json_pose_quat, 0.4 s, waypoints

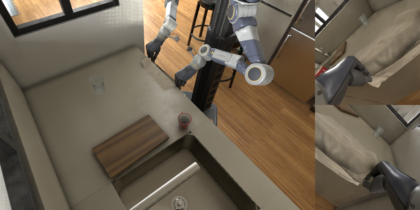R 335 -124 920, 17 2 -99, 98 11 17, 0, tips 15 40 125, 17 52 126, 6 45 63, -10 43 56, -22 42 51. L 336 138 922, 17 -1 -99, -98 9 -17, 0, tips 14 -39 126, 17 -51 126, 7 -45 63, -11 -43 56, -22 -42 51. Camera 911 728 1795, -36 -49 -79, -82 57 2
{"right": {"position": [0.335, -0.124, 0.920], "rotation": [0.058, 0.666, 0.742, 0.062], "gripper": 0.000, "thumb": [0.015, 0.040, 0.125], "index": [0.017, 0.052, 0.126], "middle": [0.006, 0.045, 0.063], "ring": [-0.010, 0.043, 0.056], "little": [-0.022, 0.042, 0.051]}, "left": {"position": [0.336, 0.138, 0.922], "rotation": [0.060, -0.671, 0.736, -0.061], "gripper": 0.000, "thumb": [0.014, -0.039, 0.126], "index": [0.017, -0.051, 0.126], "middle": [0.007, -0.045, 0.063], "ring": [-0.011, -0.043, 0.056], "little": [-0.022, -0.042, 0.051]}}

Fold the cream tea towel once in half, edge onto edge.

{"right": {"position": [0.334, -0.124, 0.915], "rotation": [0.056, 0.665, 0.742, 0.059], "thumb": [0.017, 0.059, 0.117], "index": [0.020, 0.033, 0.118], "middle": [0.006, 0.043, 0.064], "little": [-0.021, 0.041, 0.051]}, "left": {"position": [0.336, 0.138, 0.916], "rotation": [0.058, -0.672, 0.736, -0.058], "gripper": 0.001, "thumb": [0.016, -0.063, 0.117], "index": [0.020, -0.031, 0.117], "middle": [0.007, -0.044, 0.064], "ring": [-0.010, -0.043, 0.055], "little": [-0.021, -0.041, 0.051]}}
